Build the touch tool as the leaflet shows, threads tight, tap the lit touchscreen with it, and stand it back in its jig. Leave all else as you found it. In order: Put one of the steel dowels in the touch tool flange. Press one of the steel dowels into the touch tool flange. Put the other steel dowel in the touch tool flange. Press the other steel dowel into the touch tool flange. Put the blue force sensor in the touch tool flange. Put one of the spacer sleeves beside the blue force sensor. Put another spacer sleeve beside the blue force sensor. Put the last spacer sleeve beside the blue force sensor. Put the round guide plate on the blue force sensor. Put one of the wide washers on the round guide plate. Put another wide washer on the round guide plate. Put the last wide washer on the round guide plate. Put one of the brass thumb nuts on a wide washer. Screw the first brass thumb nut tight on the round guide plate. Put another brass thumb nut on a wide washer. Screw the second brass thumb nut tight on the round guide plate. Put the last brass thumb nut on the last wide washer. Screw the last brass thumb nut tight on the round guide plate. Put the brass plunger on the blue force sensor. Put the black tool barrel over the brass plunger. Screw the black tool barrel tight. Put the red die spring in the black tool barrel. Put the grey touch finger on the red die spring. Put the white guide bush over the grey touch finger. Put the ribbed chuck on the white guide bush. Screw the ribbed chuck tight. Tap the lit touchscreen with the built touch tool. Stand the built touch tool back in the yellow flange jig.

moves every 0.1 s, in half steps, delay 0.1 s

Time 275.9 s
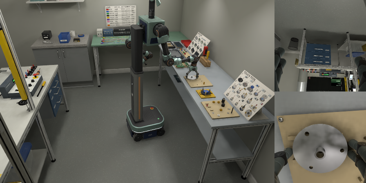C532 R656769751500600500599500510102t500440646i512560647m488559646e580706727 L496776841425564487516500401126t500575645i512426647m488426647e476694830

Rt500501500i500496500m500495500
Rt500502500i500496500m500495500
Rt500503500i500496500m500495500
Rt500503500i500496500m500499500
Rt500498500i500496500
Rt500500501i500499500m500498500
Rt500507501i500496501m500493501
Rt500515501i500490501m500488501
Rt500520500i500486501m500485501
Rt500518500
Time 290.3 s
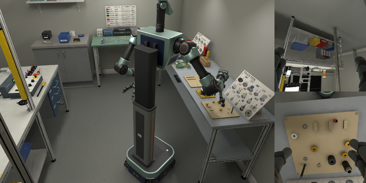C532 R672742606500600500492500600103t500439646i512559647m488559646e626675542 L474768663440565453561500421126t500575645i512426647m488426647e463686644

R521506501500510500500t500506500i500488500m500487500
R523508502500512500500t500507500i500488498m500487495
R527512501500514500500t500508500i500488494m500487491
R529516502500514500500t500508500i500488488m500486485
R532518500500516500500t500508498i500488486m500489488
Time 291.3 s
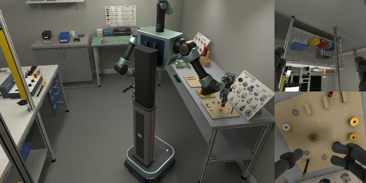C532 R688751606499600500518500598042t500465634i512524631m488524631e629682555 L475768663440565453561500421126t500575645i512426647m488426647e463686644

R536526500499518497500t500507497i500498500
R536526500498516499500t500506499
R534524501500516500500t500505500
R532524500501514498500t500505500i500499500
R528522499501514498500t500506499i500496499m500497499
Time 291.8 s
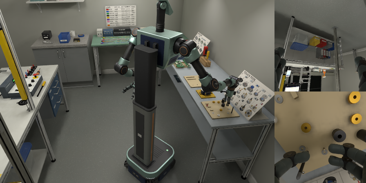C532 R699759606500600500533500594028t500476629i512521631m488521631e633684565 L475768663440564453561500421126t500575645i512426647m488426647e463686644

R526520498501512498500t500501500i500499500m500499500
R522518499500510500500t500500501i500501500m500501500
R517518500500508500500t500499500m500501500
R515516501499508497500i500501500
R513516500499506497500
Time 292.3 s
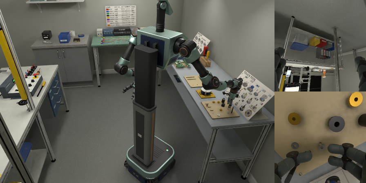C532 R704764606499600501541500591026t500478629i512521631m488521630e636683573 L475768663440564453561500421126t500575645i512426647m488426647e463686644

R508512501500504500500
R504510499500504500500
R500508500
R498508499
R498506499
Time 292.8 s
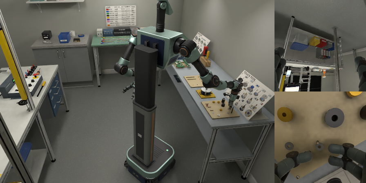C532 R706768606500600500544500590026t500478629i512521631m488521630e637683576 L475768663440564453561500421126t500575645i512426647m488426647e463686644

R498506499
hold
R497502501
hold
hold
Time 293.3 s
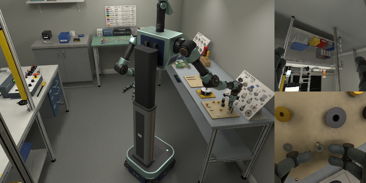C532 R706769606500600500544500590026t500478629i512521631m488521630e637683577 L475768663440564453561500421126t500575645i512426647m488426647e463686644

hold
R499508497
R497516497
R496518499
R498516499
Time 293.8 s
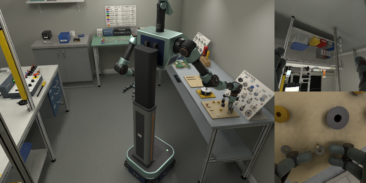C532 R706772606500600500544500590026t500478629i512521631m488521630e638683579 L475768663440564453561500421126t500575645i512426647m488426647e463686644

hold
hold
hold
Rt500505500i500495500m500495500
hold
hold
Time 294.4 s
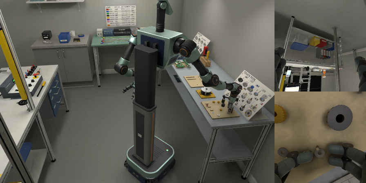C532 R706773606500600500544500590018t500482629i512517630m488517630e638683580 L475768663440564453561500421126t500575645i512426647m488426647e463686644

Rt500503500i500495500m500495500
R498498499i500495500m500495500
Rt500503500i500495500
Rt500503500i500495500m500495500
Rt500504500i500495500m500495500
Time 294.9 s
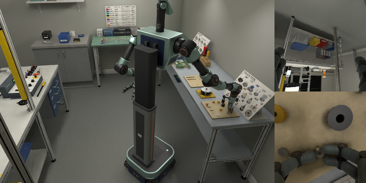C532 R706773606500600500544500590008t500486629i512510630m488511630e638683580 L475768663440564453561500421126t500575645i512426647m488426647e463686644

Rt500504500i500495500
Rt500500499i500500499m500500499
Rt500502498i500498498m500498498
hold
Rt500504498i500497499m500497499
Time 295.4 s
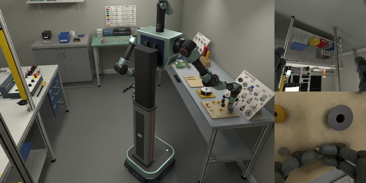C532 R706773606500600500544500590007t500485629i512510630m488510630e638683580 L475768663440564453561500421126t500575645i512426647m488426647e463686644

R498498499
hold
hold
R498486499
R498470499
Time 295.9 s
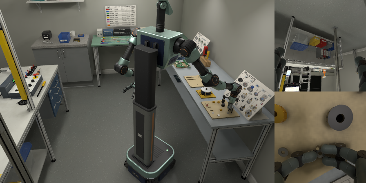C532 R706773606500600500544500590007t500486629i512510631m488510631e638683579 L475768663440564453561500421126t500575645i512426647m488426647e463686644

R498452499
R497446503
R491450520500502500500
R484464541500508500500
R473472573500514500500
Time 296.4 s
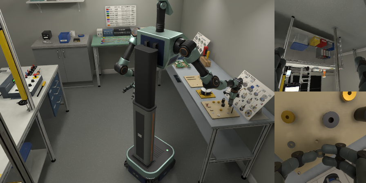C532 R705761609500600500546500589007t500486629i512510631m488510631e636684574 L475768663440564453561500421126t500575645i512426647m488426647e463686644

R465476600500516500500
R458478621500520500500
R456480627500522500500
R456482627500522500500
R456486627500522500500
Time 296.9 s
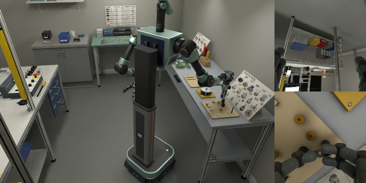C532 R694756642500600500563500578007t500486629i512510631m488510631e631688592 L475768663440564453561500421126t500575645i512426647m488426647e463686644

R455490624500522500500
R458492621500520500500
R462496605500518500500
R470500587500516500500
R477504560503512499500
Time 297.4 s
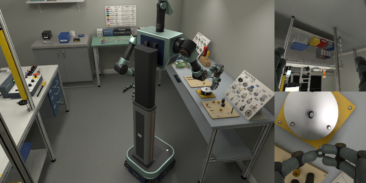C532 R685756667500600499574500567007t500486629i512510631m488510631e626686615 L474768663440564453561500421126t500575645i512426647m488426647e463686644

R484504541503508499500
R490508522
R496506511
R497504503
hold
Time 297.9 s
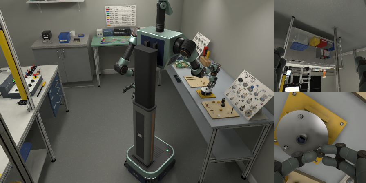C532 R683757674500600500576500565007t500486629i512510631m488510631e626683620 L474768663440564453561500421126t500575645i512426647m488426647e463686644

R498498499
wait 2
R499502497502502494500
R499506497503502491500
R498512499503502492500
R500512500
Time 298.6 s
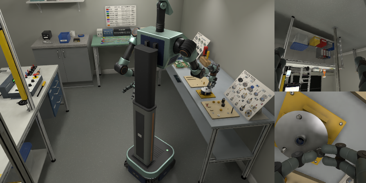C532 R683759674504600502577495564007t500486629i512510631m488510631e624685619 L474768663440564453561500421126t500575645i512426647m488426647e463686644

R499512497501500498500
R501508498
R499504497
hold
hold
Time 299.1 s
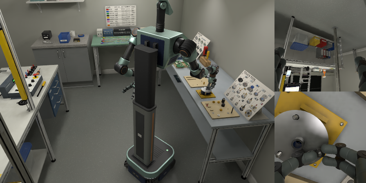C532 R683761674506600502577494564007t500486629i512510631m488510631e624685619 L474768663440564453561500421126t500575645i512426647m488426647e463686644

Rt500502499i500498499m500498499
Rt500499500i500499500m500499500
Rt500498500i500502500m500502500
Rt500497500i500503500m500503500
Rt500495500i500508500m500507500
Ri500507500m500507500
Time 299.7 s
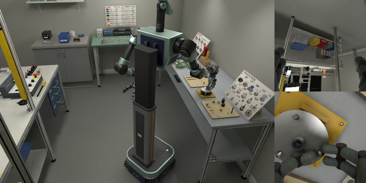C532 R683761674506600502577494564013t500483629i512513631m488513631e624685619 L474768663440564453561500421126t500575645i512426647m488426647e463686644

Rt500498500m500505500
hold
hold
hold
R498492499
R498482499
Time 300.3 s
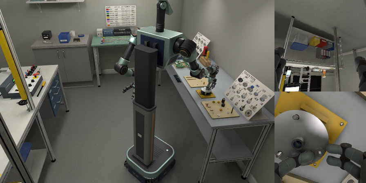C532 R683761674506600502577494564020t500481629i512518631m488518631e624685619 L474768663440564453561500421126t500575645i512426647m488426647e463686644

R496476488t500497500i500503500m500503500
R492478468500502500500
R485486438499506502500
R478494410499508502500
R473502387499510504500
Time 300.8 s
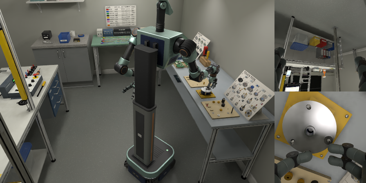C532 R681757663505600502579495561026t500478629i512521631m488521631e619692608 L474768663440564453561499421126t500575645i512426647m488426647e463686644

R470508373501512504500
R471512369501512504500
R470514367499512502500
R471516369499512504500
R471518369499512504500
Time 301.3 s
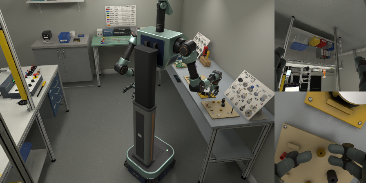C532 R673760630503600501585497552026t500478629i512521631m488521631e614696575 L474768663440564453561500421126t500575645i512426647m488426647e463686644

R472520372499512504500
R472522374499512502500
R474522385499510502500
R477520407501508503500
R484518431501506503500
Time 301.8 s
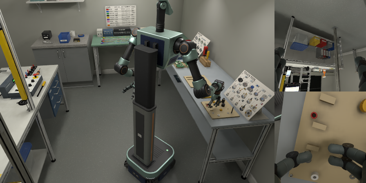C532 R667766600501600501590499544026t500478629i512521631m488521631e614684545 L474768663440565453561500421126t500575645i512426647m488426647e463686645

R489516452499504502500
R493512472
R494510485500502500500
R497506490
R499502496
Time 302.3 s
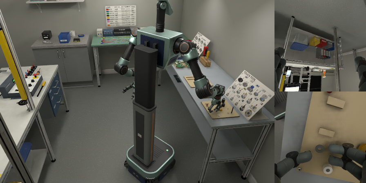C532 R665769592500600501591499542026t500478629i512521631m488521631e613680540 L474768663440565453561500421126t500575645i512426647m488426647e463686644

hold
hold
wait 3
R499500502
hold
hold
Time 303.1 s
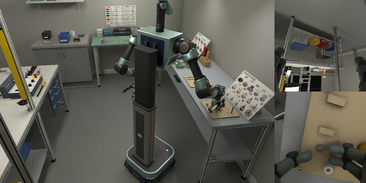C532 R665769592500600501591499542026t500478629i512521631m488521631e613681540 L474768663440565453561500421126t500575645i512426647m488426647e463686644

hold
R497508501497500501500
R497516503
R497518503
R499514504
R499508502
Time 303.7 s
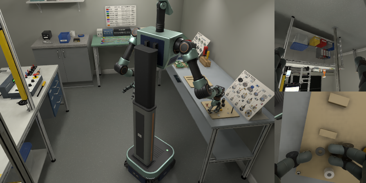C532 R665772592499600500591501542026t500478629i512521631m488521631e612683543 L474768663440565453561500421126t500575645i512426647m488426647e463686644

hold
hold
Rt500506500i500496500m500496500
Rt500507500i500495500m500495500
Ri500495500m500495500
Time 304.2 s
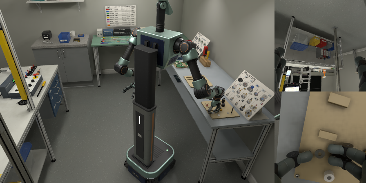C532 R665773593500600500591500542017t500483629i512517630m488517630e612684543 L474768663440565453561500421126t500575645i512426647m488426647e463686644

Ri500495500m500495500
Rt500502500i500495500m500495500
Rt500502500i500495500m500495500
Rt500503500i500495500m500495500
Rt500503500i500495500m500495500
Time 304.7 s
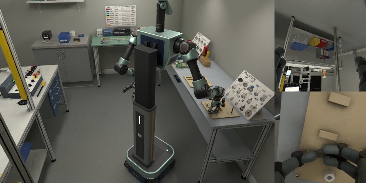C532 R665773593500600500591500542008t500486630i512511631m488511631e612684543 L474768663440565453561500421126t500575645i512426647m488426647e463686644

Rt500499500i500500501m500501500
Rt500501498i500499499m500499499
Rt500503497i500498498m500498498
Ri500497499m500497499
Rt500503499
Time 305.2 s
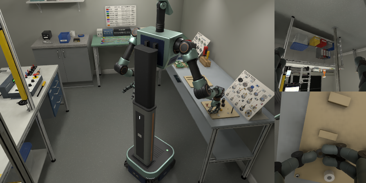C532 R665773593500600500591500542008t500486629i512510630m488511630e612684543 L474768663440565453561500421126t500575645i512426647m488426647e463686644

hold
hold
R499490502
R497480508500496500500
R500472530500488500500
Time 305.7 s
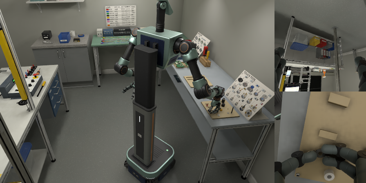C532 R665771593500600500590500543007t500486629i512510631m488511631e612683542 L474768663440565453561500421126t500575645i512426647m488426647e463686644

R502472556500480500500
R503470590500468500500
R501468613498458499500
R502468630498452499500
R502472634500452500500
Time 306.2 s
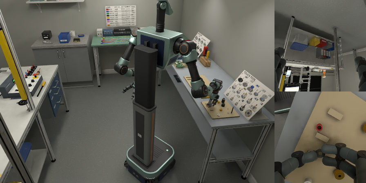C532 R666764616500600499574501568007t500486629i512510631m488510631e610693561 L474768663440565453561500421126t500575645i512426647m488426647e463686644

R502474634500452500500
R502476636500450500500
R502476636500448500500
R502478636500448500500
R502482634501450498500
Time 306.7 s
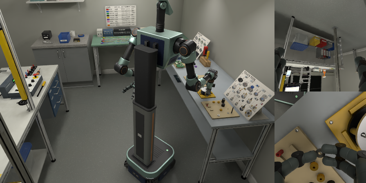C532 R666758651500600499537501593007t500486629i512510631m488510631e610698596 L474768663440565453561500421126t500575645i512426647m488426647e463686644

R501486627501452498500
R501488608501458498500
R502492587500466500500
R501498559500476500500
R500500542501484498500
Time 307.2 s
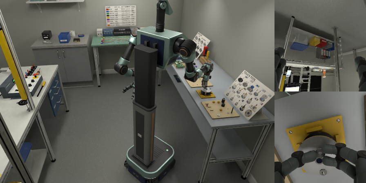C532 R667756678500600499503501600007t500486629i512510631m488510631e613690620 L474768663440564453561499421126t500575645i512426647m488426647e463686644

R500504523501490498500
R499504515
R499504504502498501500
hold
hold
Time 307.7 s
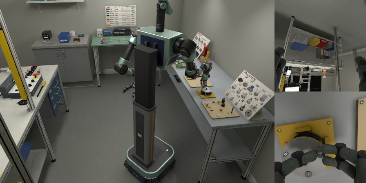C532 R667758681500600499498501600007t500486629i512510631m488510631e614688623 L474768663440564453561500421126t500575645i512426647m488426647e463686644

hold
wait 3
R499498496
hold
hold
hold
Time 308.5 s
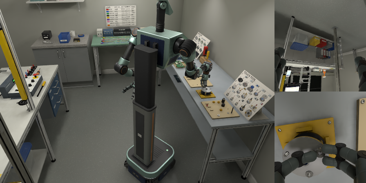C532 R667758681500600499499501600007t500486629i512510631m488510631e614688623 L474768663440564453561500421126t500575645i512426647m488426647e463686644

R501500498502500501500
R501504498504500501500
R501510498504500501500
R499512497
R498510499
R498508499
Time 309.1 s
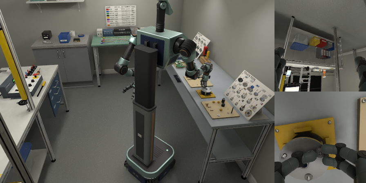C532 R667760681500600501499499600007t500486629i512510631m488510631e615688622 L474768663440564453561500421126t500575645i512426647m488426647e463686644

R498504499
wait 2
Rt500502499i500499499m500499499
Rt500501500i500499500m500499500
Rt500498500i500502500m500502500
Rt500497500i500503500m500503500
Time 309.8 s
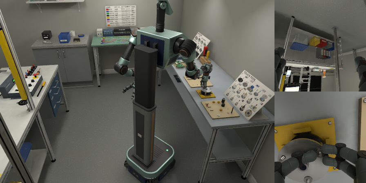C532 R667761681500600501499499600007t500486630i512510631m488511631e615688622 L474768663440564453561500421126t500575645i512426647m488426647e463686644

Rt500495500i500505500m500505500
Ri500507500m500506500
Rm500505500
hold
hold
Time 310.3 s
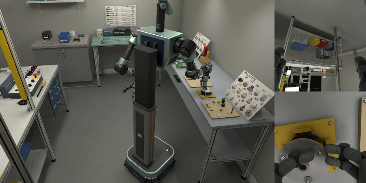C532 R667761681500600501499499600019t500481629i512517631m488517631e615688622 L474768663440564453561500421126t500575645i512426647m488426647e463686644

hold
R501492498t500497500i500503500m500503500
R501482498
R504476482
R511480457500504500500
R525490422500506500500
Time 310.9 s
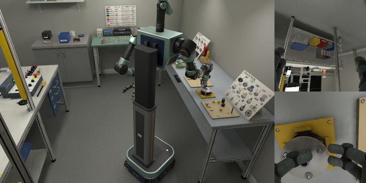C532 R668758679500600501499499600025t500478629i512520631m488520631e614690619 L474768663440564453561499421126t500575645i512426647m488426647e463686644

R537498392500508500500
R543504371499510502500
R545506363500512500500
R546510361500512500500
R544512365500512500500
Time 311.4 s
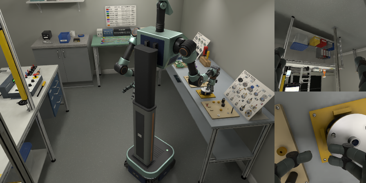C532 R678758650500600501508499600026t500478629i512521631m488521631e620694593 L474768663440564453561500421126t500575645i512426647m488426647e463686644

R544514367500512500500
R544516367500512500500
R544518367498510499500
R544520365498510499500
R540520378500510500500
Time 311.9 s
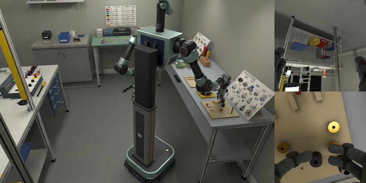C532 R690763615500600501517499598026t500478629i512521631m488521631e627688567 L475768663440564453561500421126t500575645i512426647m488426647e463686645

R533518397500510500500
R524516424
R515514446500504500500
R510512465
R505510480498502499500
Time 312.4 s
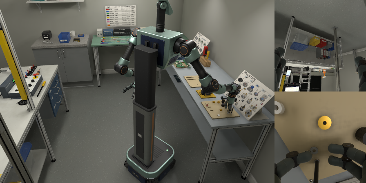C532 R697768593500600501524499597026t500478629i512521631m488521631e631682559 L475768663440565453561500421126t500575645i512426647m488426647e463686644

R501506492
hold
hold
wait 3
R497498503
hold
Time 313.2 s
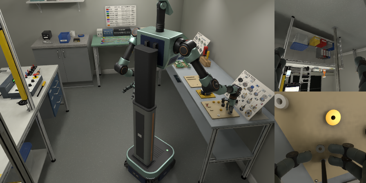C532 R698769592500600500524500597026t500478629i512521631m488521631e631683559 L475768663440564453561500421126t500575645i512426647m488426647e463686644

hold
hold
R501508498
R503516499
R500520500
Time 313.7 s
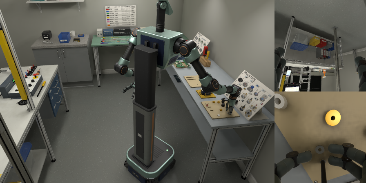C532 R698771592500600500524500597026t500478629i512521631m488521631e631683561 L475768663440565453561500421126t500575645i512426647m488426647e463686644

R498516499
hold
hold
Rt500506500i500496500m500496500
Rt500507500i500495500m500495500
Ri500495500m500495500
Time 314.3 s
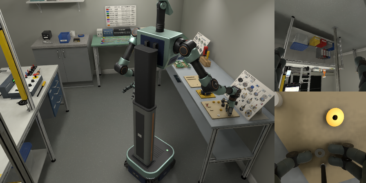C532 R698773592500600500524500597022t500480629i512519631m488519631e631684562 L474768663440565453561500421126t500575645i512426647m488426647e463686644

Ri500495500m500495500
Rt500502500i500495500m500495500
Rt500502500i500495500m500495500
Rt500503500i500495500m500495500
Rt500504500i500495500m500495500
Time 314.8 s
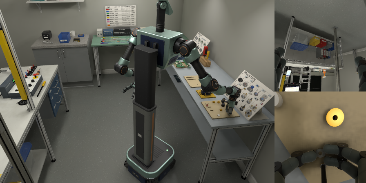C532 R698773592500600500524500597009t500486629i512512631m488512631e631684562 L475768663440564453561500421126t500575645i512426647m488426647e463686644

Rt500499500i500499500m500499500
Rt500501498i500499498m500499498
Rt500502498i500498498m500498498
Rt500503498
Rt500504498i500497499m500497499
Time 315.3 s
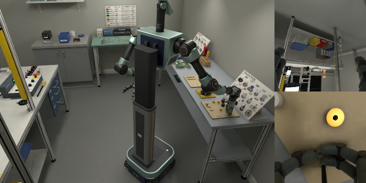C532 R698773592500600500524500597008t500486629i512511630m488510630e631684562 L475768663440564453561500421126t500575645i512426647m488426647e463686644

hold
hold
R500484500
R500468500
R498440499
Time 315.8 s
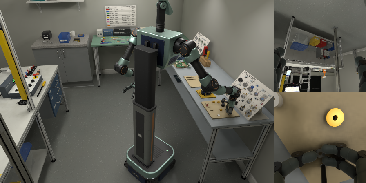C532 R698770592500600500524500597008t500486629i512511631m488510631e631683561 L475768663440564453561500421126t500575645i512426647m488426647e463686644

R496422499
R497422503
R495438509
R488458530500494500500
R477474555500484500500
